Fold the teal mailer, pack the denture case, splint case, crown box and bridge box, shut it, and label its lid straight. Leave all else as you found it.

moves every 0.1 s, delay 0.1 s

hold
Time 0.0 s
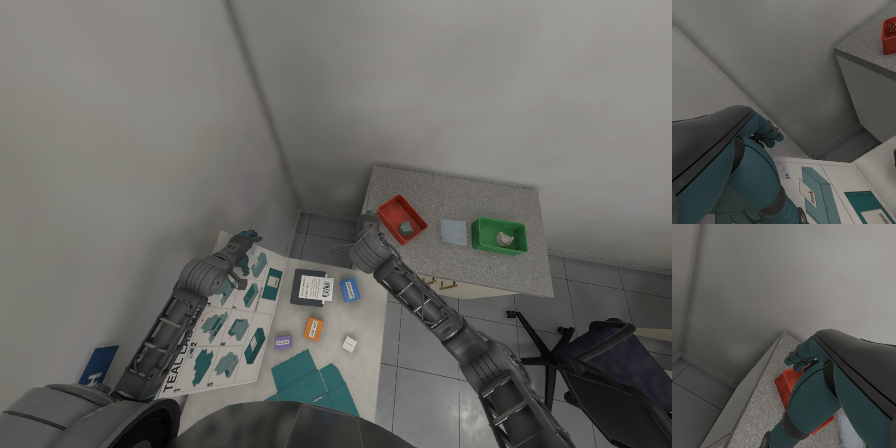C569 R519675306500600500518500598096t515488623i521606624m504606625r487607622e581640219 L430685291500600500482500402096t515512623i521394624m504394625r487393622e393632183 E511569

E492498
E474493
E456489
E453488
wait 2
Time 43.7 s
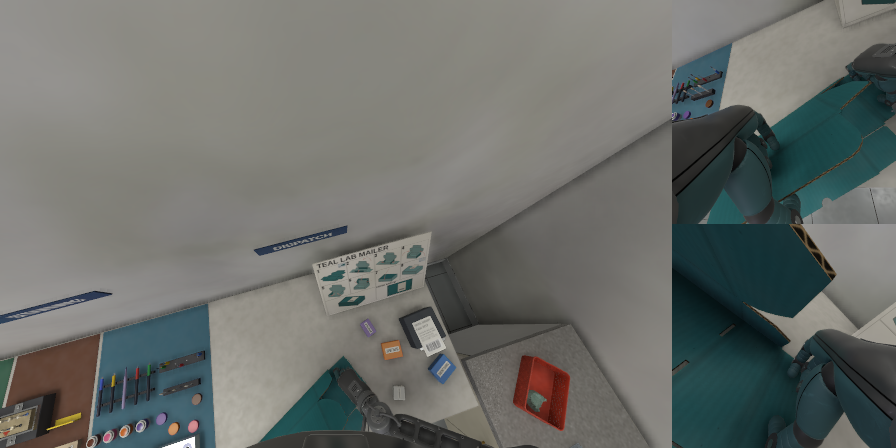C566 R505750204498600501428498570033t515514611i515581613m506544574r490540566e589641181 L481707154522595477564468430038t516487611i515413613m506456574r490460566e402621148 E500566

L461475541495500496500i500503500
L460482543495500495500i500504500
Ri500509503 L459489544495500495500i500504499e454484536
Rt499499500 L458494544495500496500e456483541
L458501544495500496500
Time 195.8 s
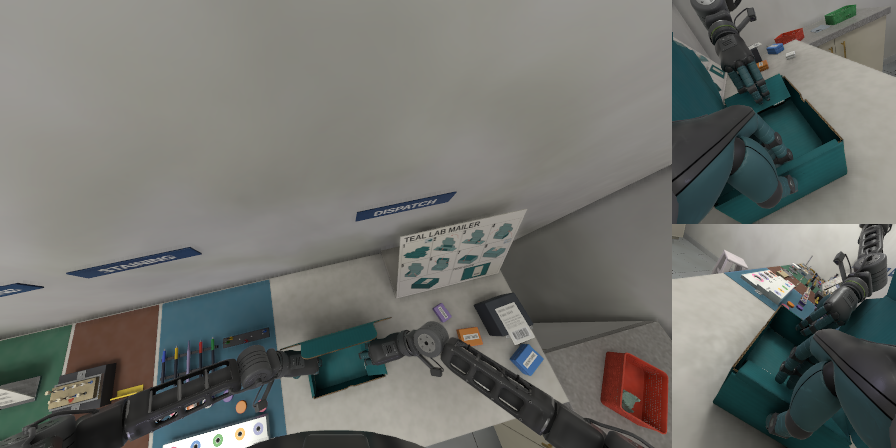C566 R534712231488599497404488474035t515522624i523571625m506573625r490541565e623623194 L483712220510597479403505477003t516467623i523448625m507449624r490457555e381622199 E500566

R507504499501500495500i500497500m500498500r500500498
R509502499501500495500t500505499i500496499m500497499
R509502500502500493500i500497500m500497500
R505501500502500492500 Li497513494m497519487
R501500500502500493500
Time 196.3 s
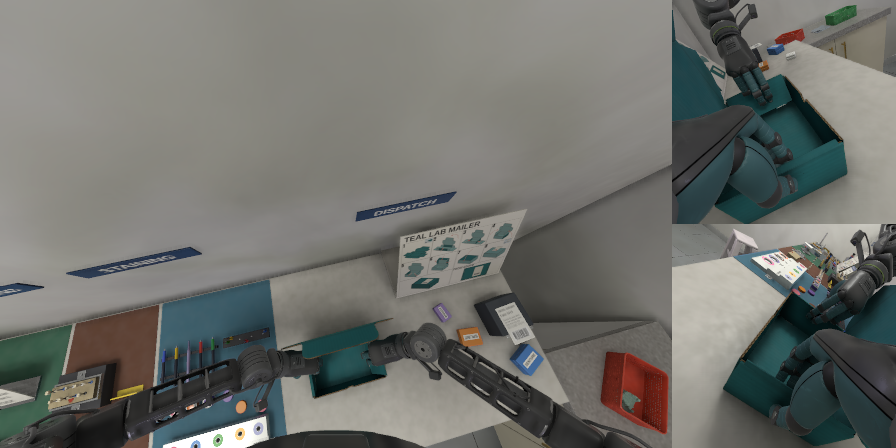C566 R537714231500600500403500474027t515530623i524572625m506572625r490541563e623623193 L483712220510597479403505477003t516466623i523448625m507448624r490457555e381622199 E500566

hold
R501501499500500498500t500501500i499495499m500496499
R501501500
hold
Rt500501500
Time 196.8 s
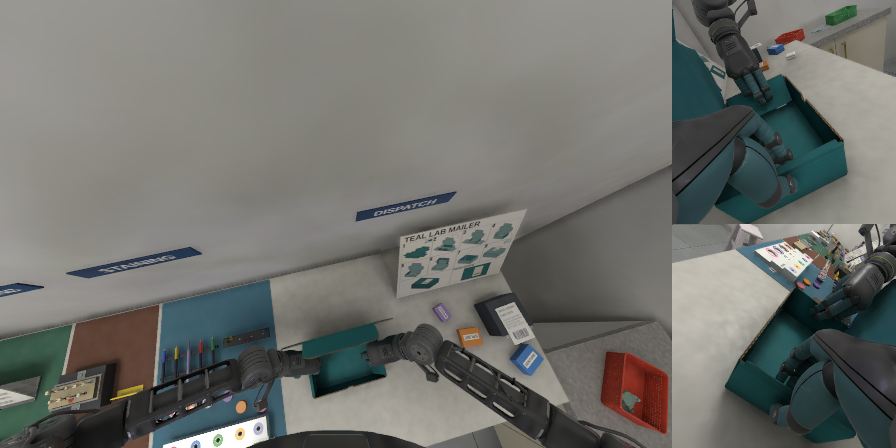C566 R537714231505600501403505475025t515531623i523571625m506571625r490541563e621624193 L483712220510597479403505477003t516466623i523448625m507448624r490457555e381622199 E500566

R502500500500499499500
R501501500501499495500
R500501500502500491500m500496499
R500501500502500493500
hold
hold
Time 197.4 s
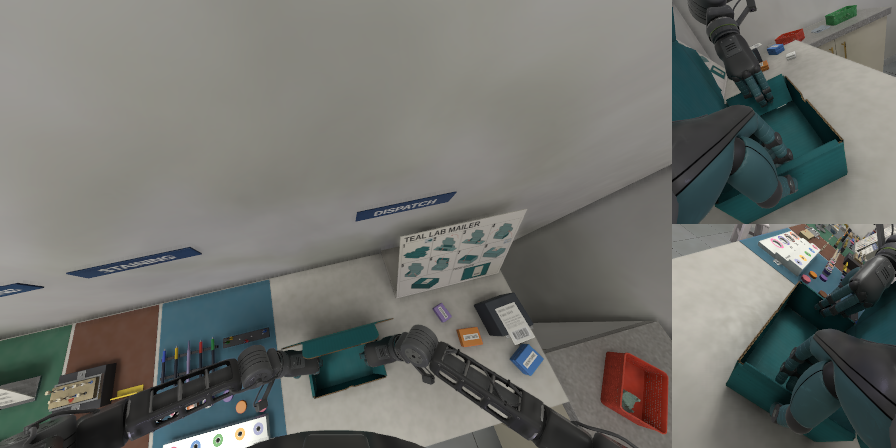C566 R537714231512599503404513475023t516532623i523570625m506570625r490541563e620626192 L483712220510597479403506477003t516466623i524448625m507448624r490457555e381622199 E500566

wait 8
Lt500468485i497512495m497520487
R503501500499500503500
R504501500497500509500
R505501500496500515500i500496500
R506501501495500518500
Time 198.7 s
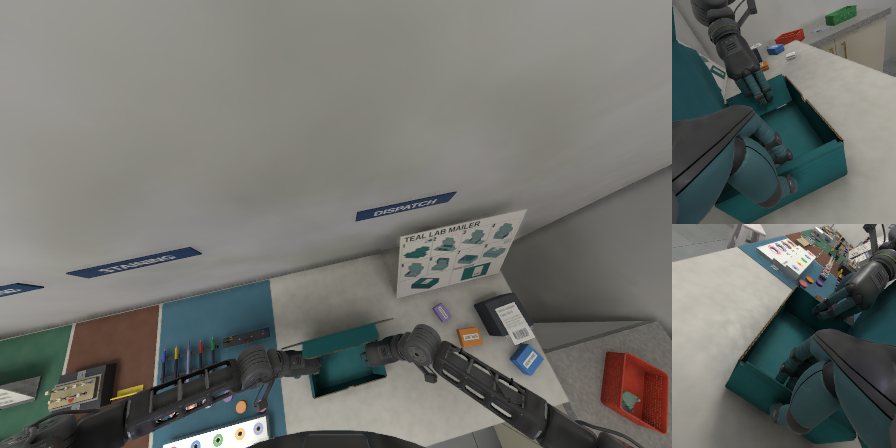C566 R537714231505600501404505474023t516532623i523570625m506570625r490541563e621625193 L483712220510597479403506477003t516466623i523448625m507448624r490457555e381622199 E500566

R506501501495500518500t500501500
R505501502495500518500i500496499m500497500
R505501502495500518500
R505501502496501519500t500502500i500495499m500496499
R504500502497501516500t500503500i500495499m500496499r500500499
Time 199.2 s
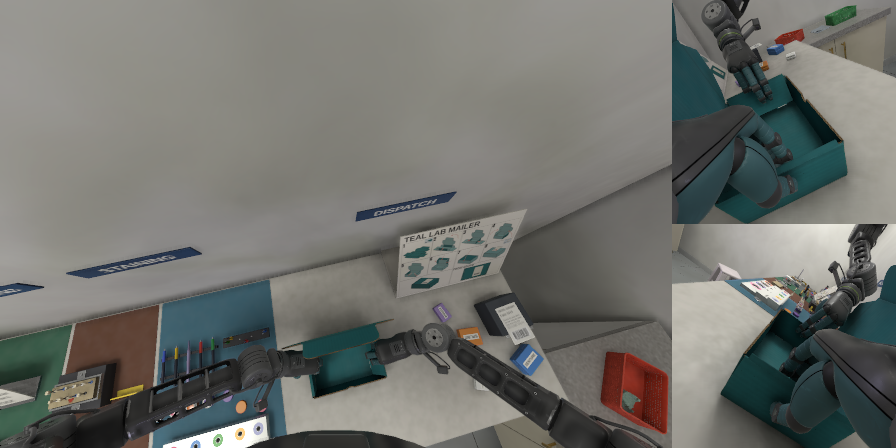C566 R538714231474596492407473475021t516533623i524569625m506569625r490541563e624622195 L483712220510597479403506477003t515466623i523448625m507448624r490457555e381622199 E500566

R503500501t500504499i499494499m500495498
R502500501499500503500t500505499i499494499m500494499
Rt500506498i499493498m500494498r500500499
Rt501507498i499492498m500493498
R500500500t501508498i499492498 L500500500500500500500
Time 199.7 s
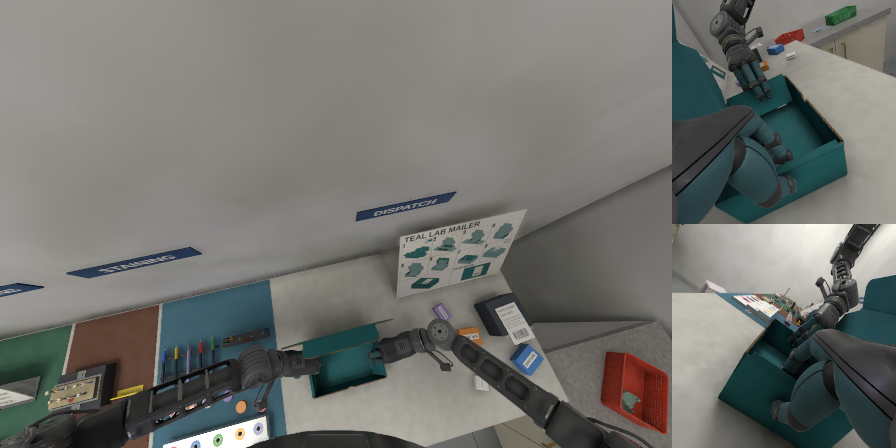C566 R538714231463592490411462477017t515535623i523567625m506567625r490541562e623623194 L483712220510597479403506477003t515466623i523448625m507448624r490457555e381622199 E500566

Rt501509497i499492498m500493497r500501499
Rt501511497i499491498m500492498
Rt501512496m500492497
Rt501513495i499490497r500500499
Rt502515495i499490497m499491497
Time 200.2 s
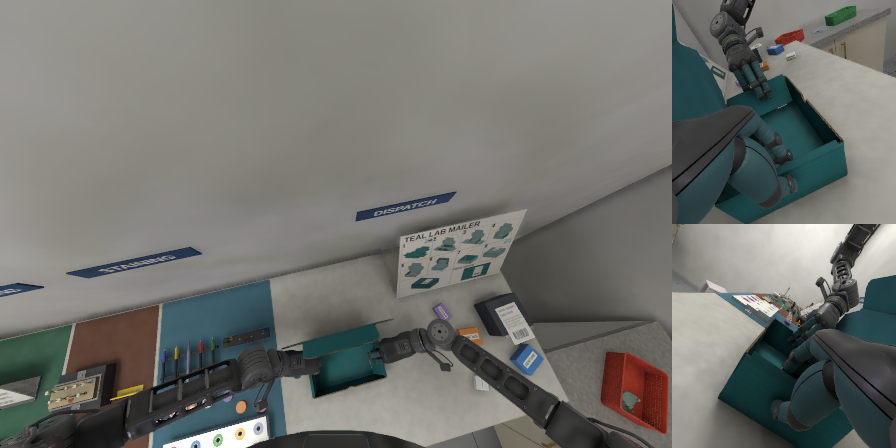C566 R538714231463592490411462477016t516535623i523566625m507566625r490542561e623623194 L483712220510597479403506477003t515466623i523448625m506448624r490457555e381622199 E500566

R500500500500500498500
R499500499502500491500t502516494i499489497m499490496r500500499
R499500499504500485500t502518494i499488497m500489496
R499499498505500482500t502519493i499488497
R499500499505501482500t502520492i498487496m500489496
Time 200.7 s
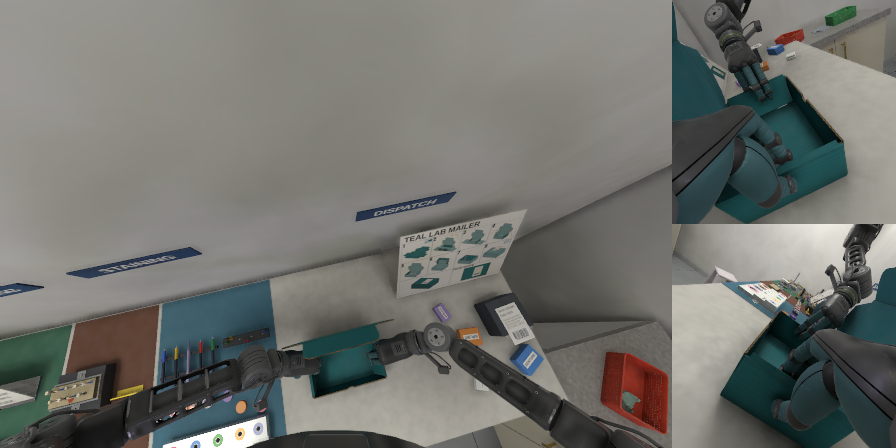C566 R538714231477597494406476476013t516536623i524565625m506565625r490542559e624622195 L483712220510597479403506477003t515466623i523448625m506448624r490457555e381622199 E500566

R499500499504501482500
R499500499504501482500t502522490m499489496r500501499
R499501500505500481500
R499501500505500483500t503524489i499488496r500501499
R500500500503500489500 Lt499468485i498511495m497521486
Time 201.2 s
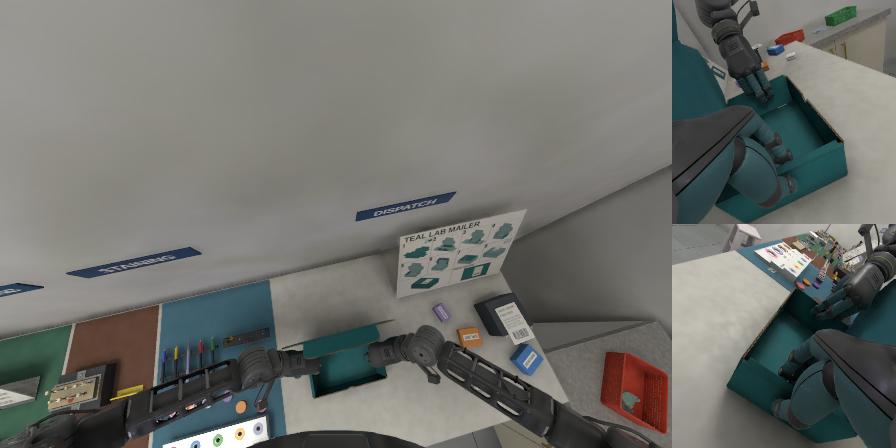C566 R538714230507600502403507476010t515537623i523562624m506562624r490542558e624622195 L483712220511597479403506477003t515466623i523448625m507448624r490457555e381622199 E500566

R501500500t504525488m499490496r500500499
hold
Rt504526486i498488496m500489495r500500499
R501501500500500502500
R502500500498500509500t504528485i497487495m500488495r500500499
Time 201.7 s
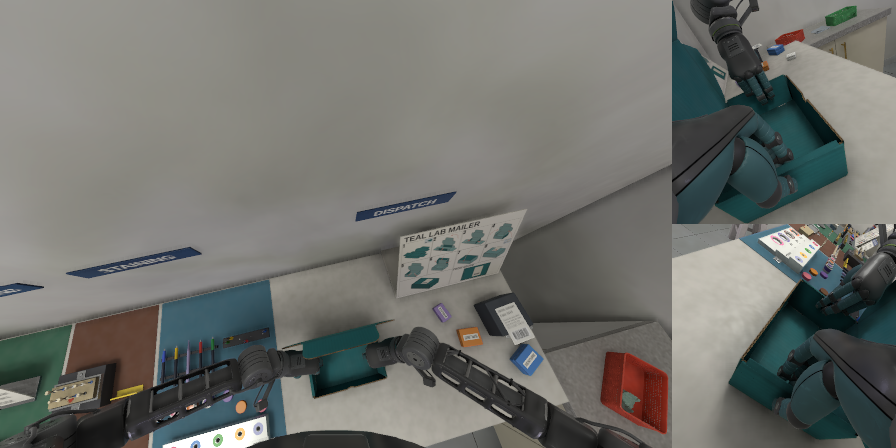C566 R538714230513599503404513476008t516538622i524561624m506562623r490543557e622624194 L483712220511597479403506477003t515466623i524448625m507448624r490457555e381623199 E500566

R503499500496500515500
R504499501495500518500
R503499501495500519500
R503500502495500520500i499485495m499487494r500501499
R502499502497501516500
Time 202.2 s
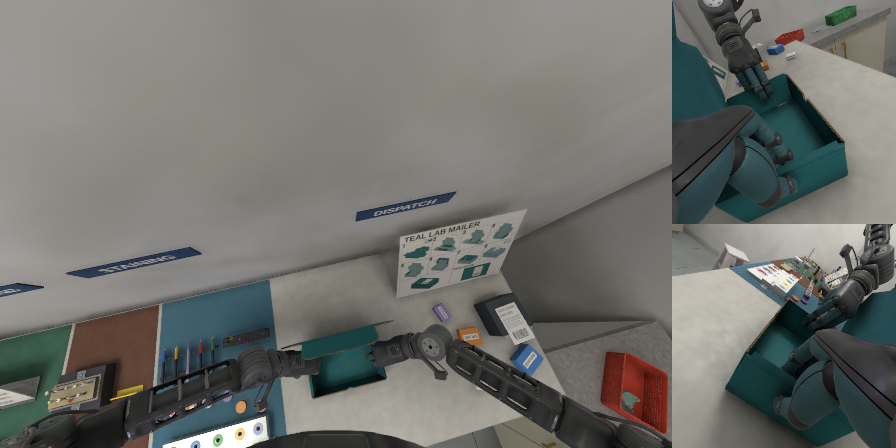C566 R538714230486599496404485476007t515541621i523563624m507562624r490543556e626620197 L483712220510597479403506477003t515467623i524448625m507449624r490457555e381622199 E500566

R499499501500501503500t504524487i498484494m499486493
R497499498502500491500
R496499499503500485500 Lt500467484i497509496
R496500499504500484500
R496500500504500484500
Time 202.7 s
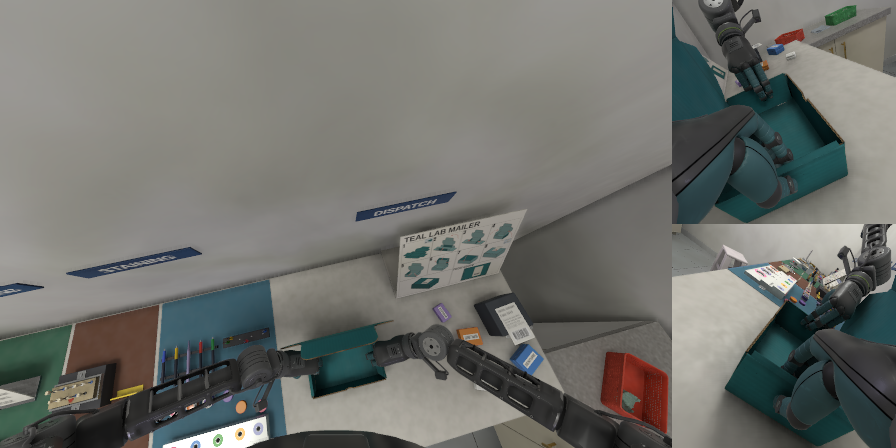C566 R538714230491600497403490477007t516541621i523562625m506562624r490544556e627619198 L483712220510597479403505477003t515467623i523448625m507449624r490457555e381622199 E500566

R497500500504500486500
R498500500502500491500
R499500499501500496500
R500500500
Rt504527486i498487495m499488495
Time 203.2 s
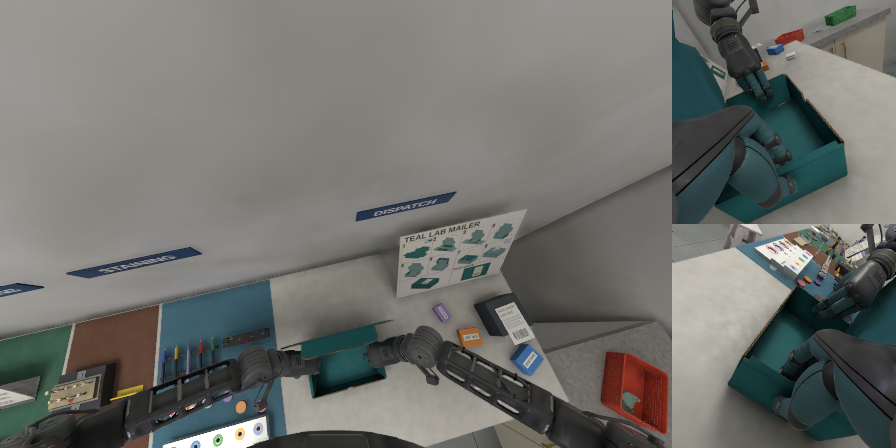C566 R538714230507600502403507476007t515539621i523561624m506561623r490544556e624622198 L483712220510597479403506477003t515467623i522448625m507449624r490457555e381622199 E500566

Rt503518492i499491497m499492497
Rt501504498i500498499m500498499
Rt500499500i500502500m500501500
Rt500497500i500504500m501504500
hold
hold
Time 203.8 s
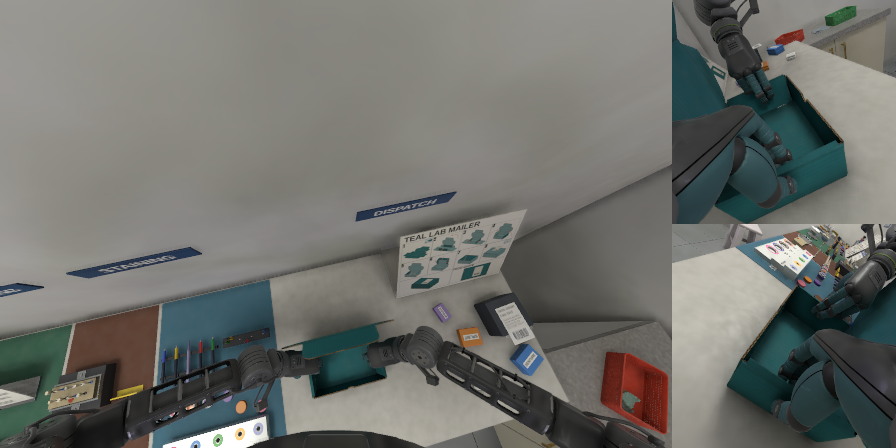C566 R538714230507600502403507476015t515535622i523565624m506565624r490544556e624622198 L483712220511597479403506477003t515466623i522448625m507448624r490457555e381622199 E500566

Li499510496m497521485
hold
Rt500502500m499499500r500497510
R500500499t502516495i499493498m499492498r500497508
R499500499500501500500t503528488i498486496m499486495r500499503
Rt504528487i498485495m499486494r500500497
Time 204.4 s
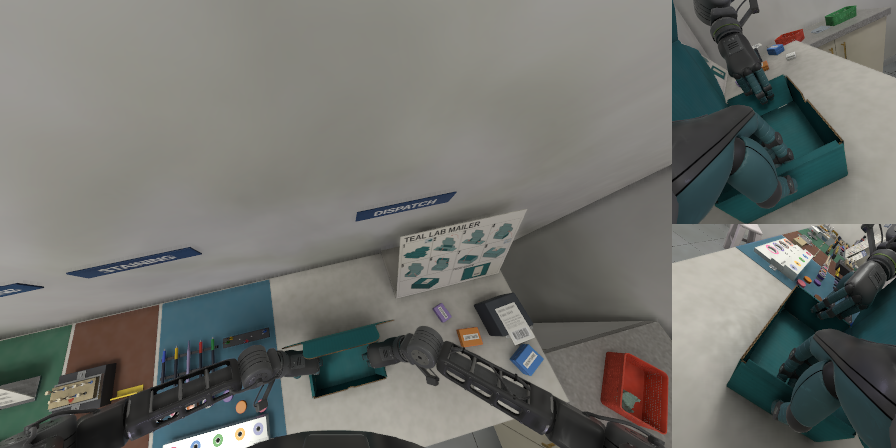C566 R538714230507600502403507476014t515536622i523565624m506565624r490541562e624622197 L483712220510597479403506477003t515467623i524448625m506449624r490457555e381622199 E500566

R499500500t503526487i498486495m499486494 Lt501467484i497508496
Rt504526487i499486495m500486494r500501497
R499500500500500499500t504526487i499485495m500485494r500501497
R498500499501500496500
R498501499502500493500r500501498
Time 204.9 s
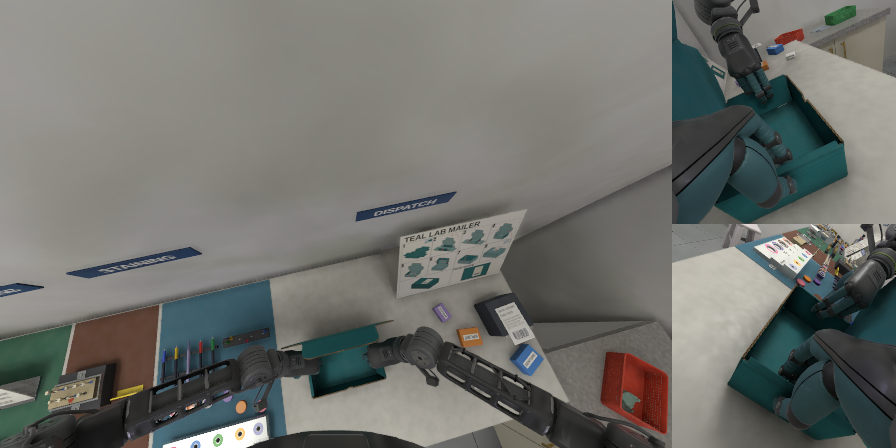C566 R538714230507600502403507477008t516540621i524563624m506563624r490542558e624622197 L483712220510597479403505478003t515467623i523448625m506449624r490457555e381622199 E500566

hold
hold
Rt503528486i498488496
hold
R500501500499500501500
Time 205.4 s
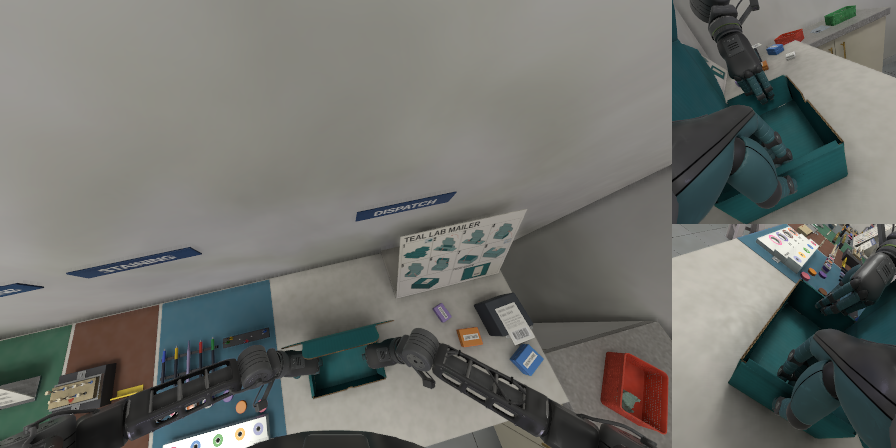C566 R538714230513599503403513477008t515539622i524562624m506562624r490543556e623623196 L483712220510597479403505478003t515467623i523448625m506449624r490457555e381622199 E500566

R501502500498499507500
R502502500497499513500
R502504500497500514500
R502505500497501512500
R501508500497501509500t503526487i498486495
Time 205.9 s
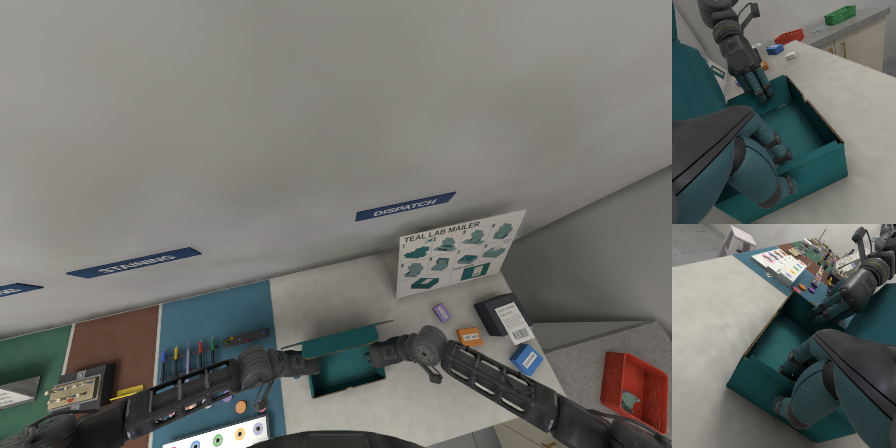C566 R538714230497600499403497477007t516540621i524562624m506562624r490543556e626620199 L483712220510597479403505478003t515467623i523448625m506449624r490457555e381622199 E500566

R500510499498500506500
R499509499
R498508499500500501500
R498508499
hold
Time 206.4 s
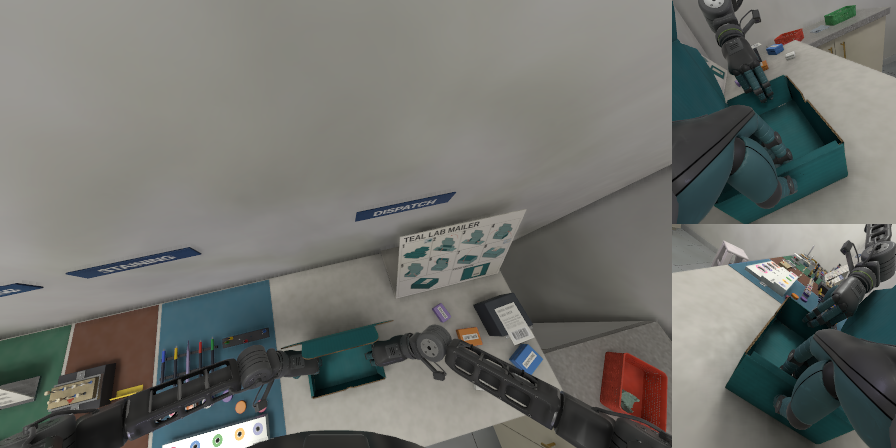C566 R538715230490599497403489477005t516542621i524562624m506562624r490543556e627619200 L483712220510597479403505478003t515467623i523448625m506449624r490457555e381622199 E500566

R499507499500500501500
R499504499498500507500
R500501499497500512500
R501501499496500516500
R501501499495500518500
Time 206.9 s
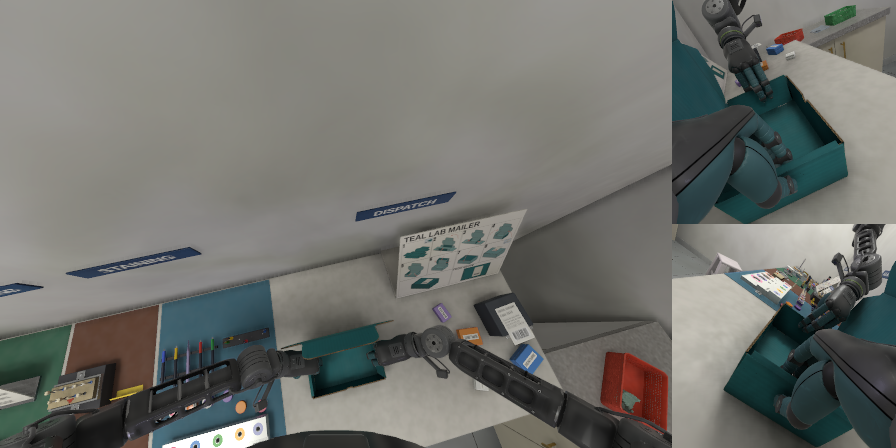C566 R538714230479598495405478477005t516542620i524563625m506563625r490543556e627619200 L483712220510597479403505478003t515467623i523448625m506449624r490457555e381622199 E500566

R501500500495500520500
R501499501496500521500
R501499501496501521500t503521489i497484493m499484491
R501499501496501519500
R499499500497500512500t503519491i497482493m499482490
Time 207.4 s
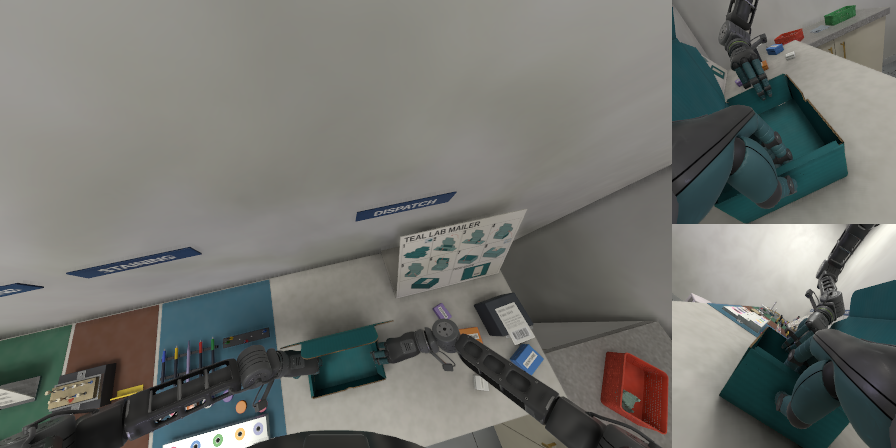C566 R539714230449585488417448480005t516544619i524565625m506564626r490543556e623623196 L483712220510597479403505478003t515467623i523448625m506449624r490457555e381622199 E500566

hold
hold
R497498499501499495500
R496497498503499488500
R496497499504499484500
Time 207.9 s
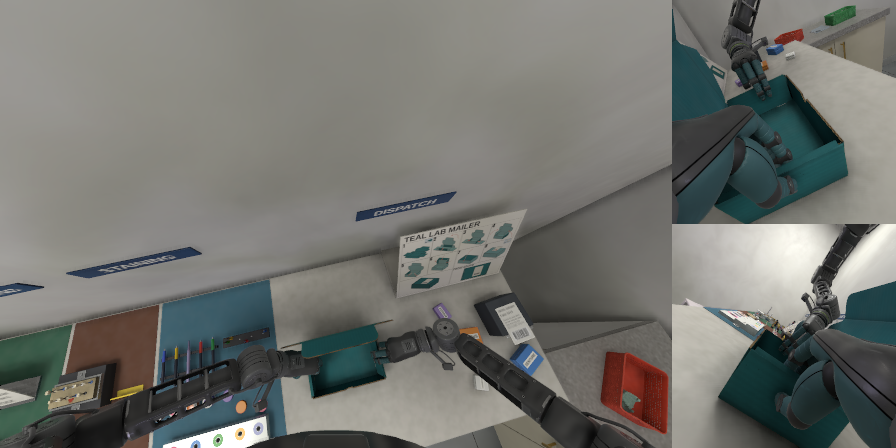C566 R539715230450586488416449480005t515544619i524564625m506564626r490543556e622624196 L483712220510597479403505478003t515467623i523448625m506449624r490457555e381622199 E500566

R496498499504500483500
R496498499504500482500 Lm498522485
R496499499504500482500
R496499500505500482500t504523489i498486494m499485491
R497500500505500483500
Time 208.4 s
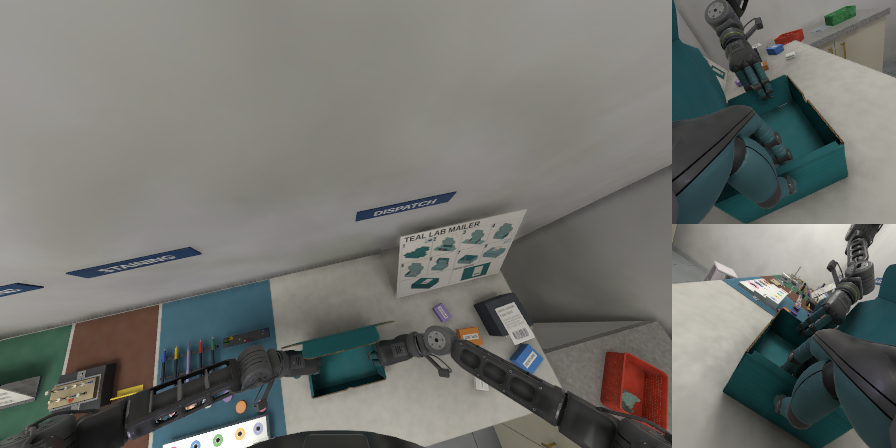C566 R538714230479598494405479477005t516542621i524562624m506562624r490543556e627619200 L483712220510597479403505478003t514467623i523448625m506449624r490457555e381622199 E500566

R498503501504500488500e499502506
R499507501502500493500
R500510501501500496500
R500513500i498489496m500487493
R500516500t503525487i498488496m500488495
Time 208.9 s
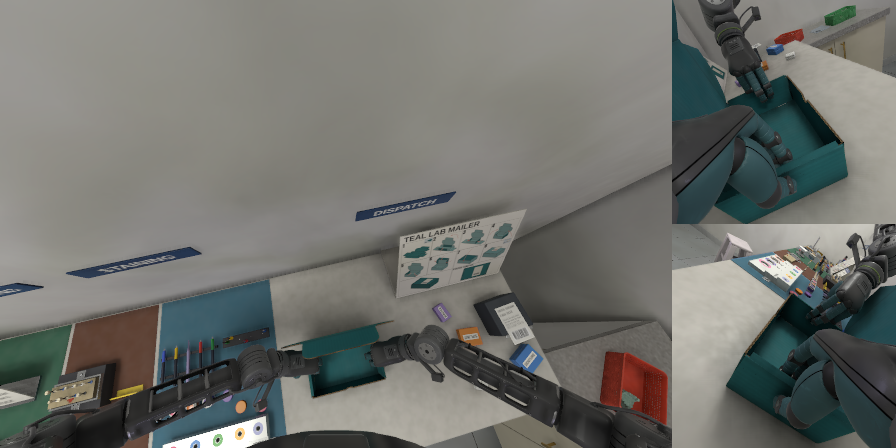C566 R538715230495600499403495477004t516541621i524561623m506560623r490543556e627619202 L483712220510597479403505478003t514467623i523448625m506449624r490457555e381622199 E500566

R500519500501500499500
hold
hold
R498500500500500500500 L498500500500500500500
hold
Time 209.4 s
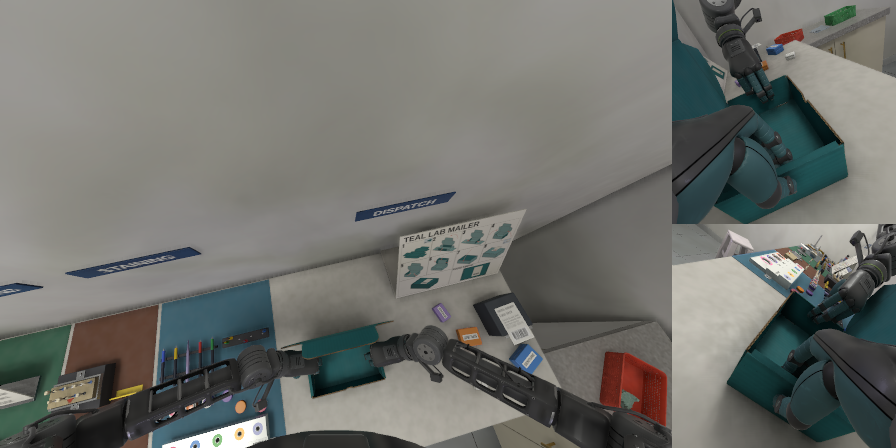C566 R538716230495600500403495476003t516541620i524559623m507559622r490543556e627619202 L483712220510597479403505478003t514467623i523448624m506449624r490457555e381622199 E500566

L499500500
Rt503527487i498487496m498487495
hold
R500503500t502518492i498491497m499492496
R500506500499500500500t501505498i499498499m501498499
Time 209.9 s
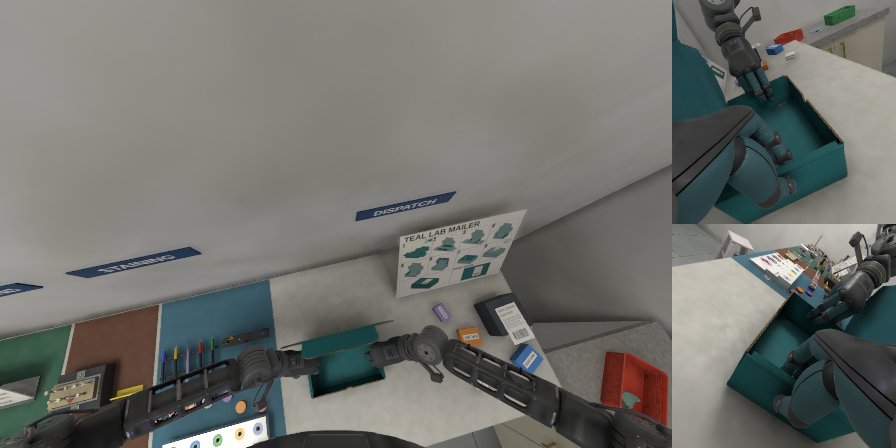C566 R538715227495600500403495476003t516541622i524559624m505559623r490543556e627619199 L483712216510597479403505477003t514467623i523448624m506449624r490457555e381622195 E500566

R500508500t500499500i500502500m501502500
R501510499499501500500t500497500i501504500m501504500
R501510499
R502511499499500500500t500500499
R503512499
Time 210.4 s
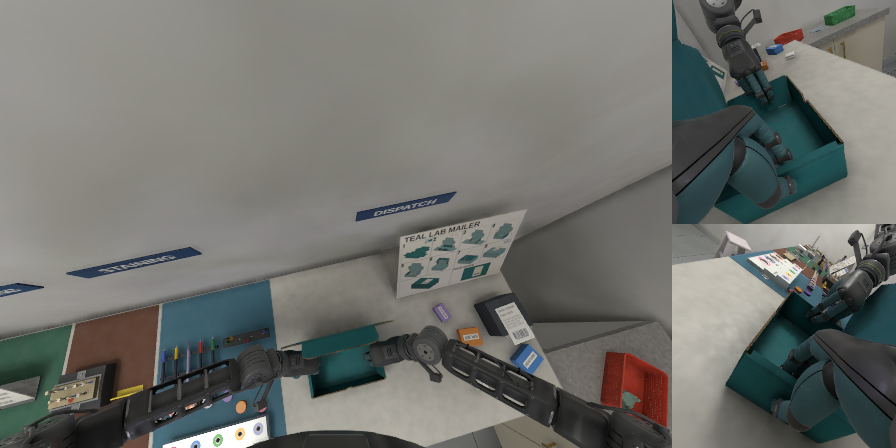C566 R537716230494600500403494477012t516536622i524563624m507563623r490543554e627620202 L483712220510597479403505478003t514467623i523448624m506449624r490457555e381622199 E500566

hold
Rt500503499
Rr500499503
Rt500504499
Rt499494500i500506500m500506501r500499506
Rt499490502i500508501m500507502r500498512
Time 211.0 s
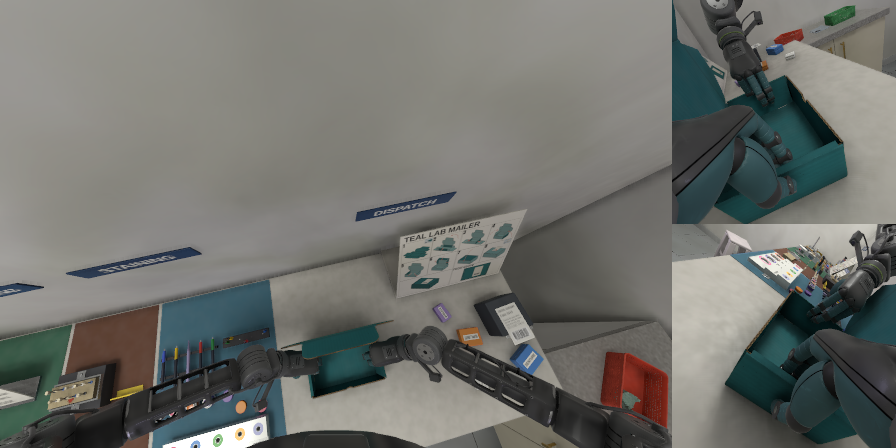C566 R537717231494600501403494477013t516535622i524564624m507564623r490543554e627620202 L483712220510597479403505478003t514467623i523448625m506449624r490457555e381622199 E500566

Rt499487502 Lt502466483m498522484
Ri500502501r500497513
R504508498t500496501r500500515
R503502498t500499501m499501501r500501515
R503495498t500498500i500502500m499503500r499503514
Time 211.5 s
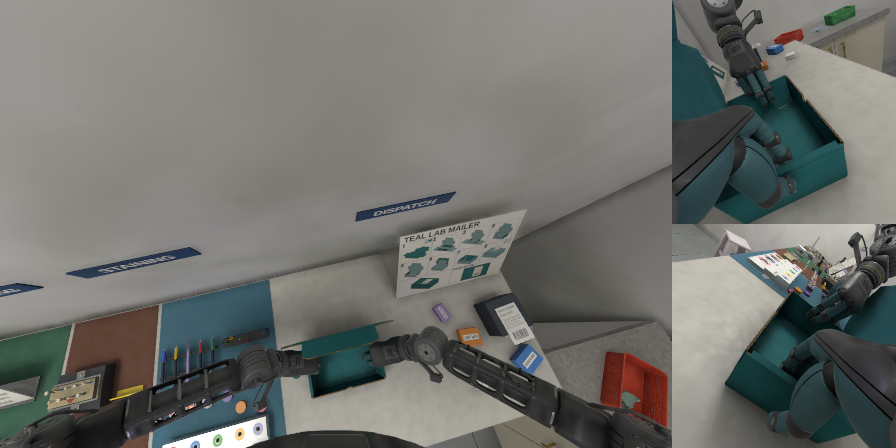C566 R537716231493600501403494477033t515522624i524571625m507570625r491539562e627619202 L483712220510597479403505478003t515467623i523448625m506449624r490457555e381622199 E500566

R501485498497500500500t500498500r499503512
R500474499497500501500t500498500m500502500r499502508
R502464500498500503500i499501500r500500499
R502464501498500504500i499500500r501498493
R501477500r501498492
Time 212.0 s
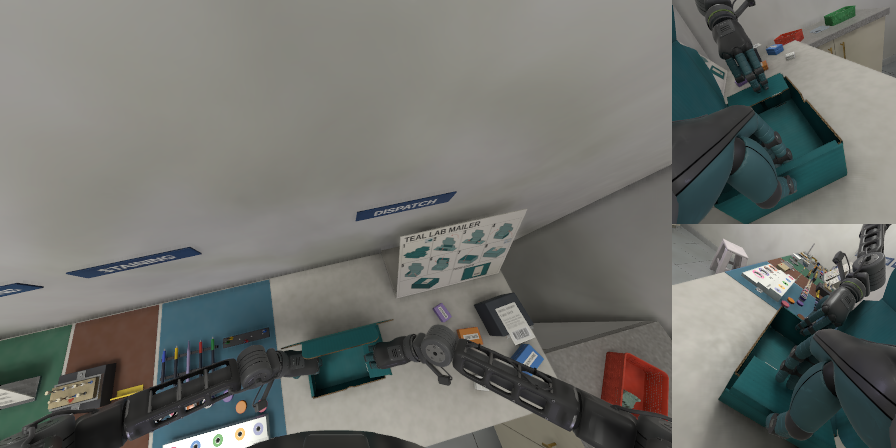C566 R538704227491600498403491477038t515520624i524573625m506573625r490541574e632614199 L483712216510597479403505477003t515466623i523448625m506449624r490457555e381622195 E500566

Rr500499494
Rr500500496
hold
hold
R508500502498499507500t500497500i500503500m500503500
R515500505497499514500t500495500i500505500m500505500
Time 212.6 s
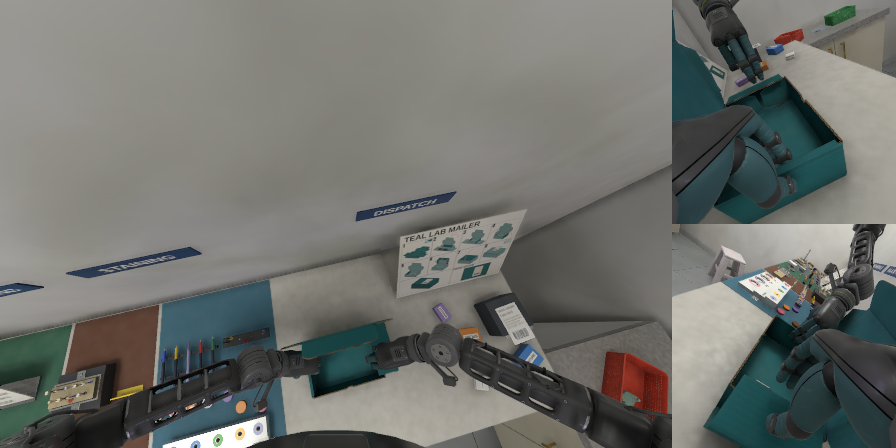C566 R538700230489599497403489477038t515520624i523573625m506573625r490540566e634610203 L483712220510597479403505478003t515466623i523448625m506449624r490457555e381622199 E500566

R521500509496500518500
R519502508496500519500
R515507508496500519500
R512513506496500519500 Li499509497m498523483
R508518504496500518500
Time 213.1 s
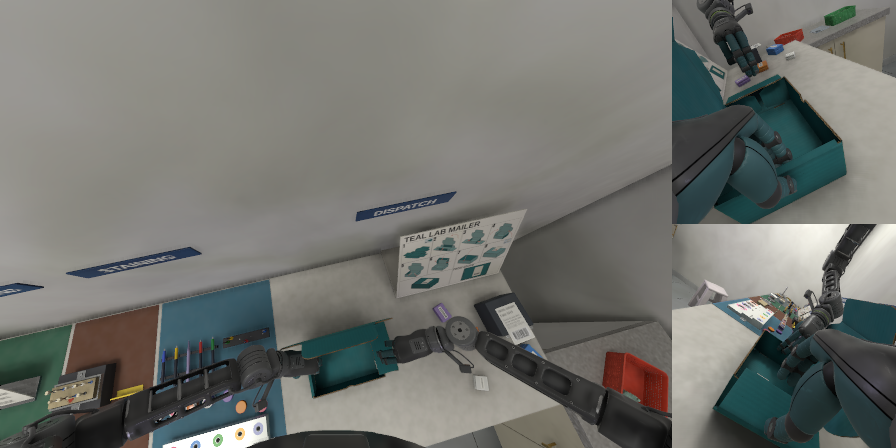C566 R546701233462592490411461478048t515515624i523578625m506578625r490540566e635608202 L483712220510597479403505478003t515466623i523447625m506449624r490457555e381622199 E500566

R504519501496500516500
R496516500497500512500
R488510498499500508500
R483503496
R482499494500500499500t500501500i500499500m500499500
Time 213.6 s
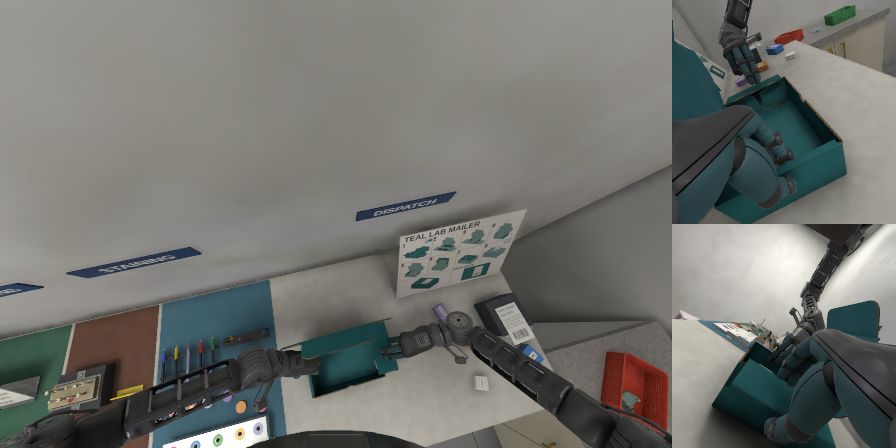C566 R545708234440579486423439481048t515515624i523578625m506578625r490540566e626620200 L483712220510597479403505478003t515466623i524448625m506449624r490457555e381622199 E500566

R482497494501500494500
R481497495502500490500t501502500i501500500
R483498496503500486500t501508500i500498500m500498500
R485501496504500484500t501515498i500494499m500494498r500500497
R490503497504500482500t502525495i499489498m500489497e508491513
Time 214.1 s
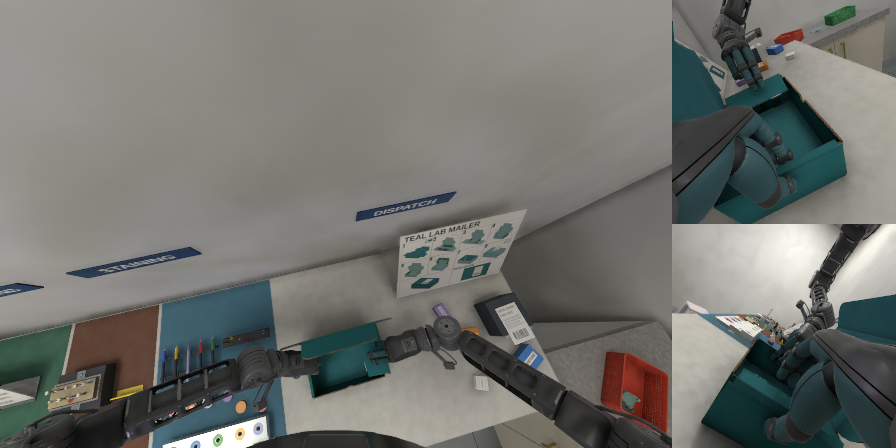C566 R536707231450586488417449479046t515516624i524577625m506577625r490540566e627619200 L483712220510597479403505478003t515467623i524448625m506449624r490457555e381622199 E500566

R493504498504500482500t503530491i499486497m500487496r500500497
R495504500505500482500t500494501i500503501m500503502r500500502
R494506498505500483500t499491502i501502502m500505503
R495508499504500484500t500502500i500502501m500501501r500501502 Lt503465483i498506497m498521484
R500510500503500485500t501518496i499492499m500492498r500501498
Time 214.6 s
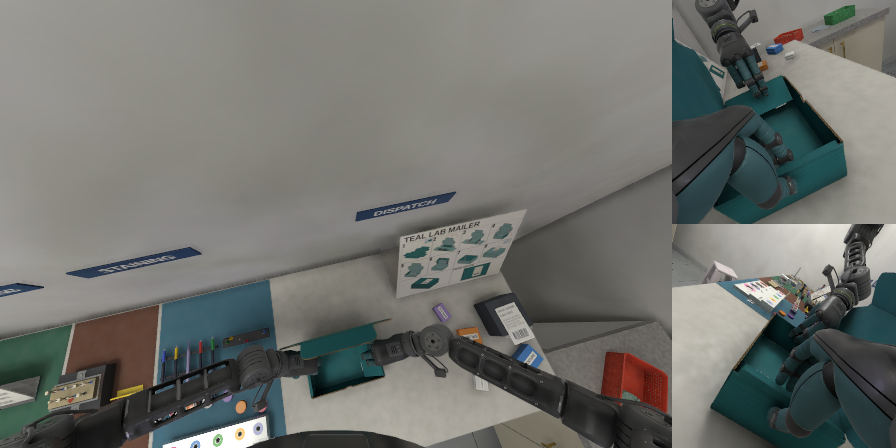C566 R534710231479598495405479476033t515523624i523571625m506571625r490540565e629617206 L482712220510597479403505478003t515467623i524448625m506450624r490457555e381622199 E500566

R505508500502500489500t503530490i499488496m500486495r500500497
R507505498502500494500t503532488i498485496m499486495r500500497
R507502498501500496500t503526489i499488496r500500497
R505500498501500495500t502522491i499489497m499490497r500500497
R502500499501500493500t502520492i499488496m500489497r500500497
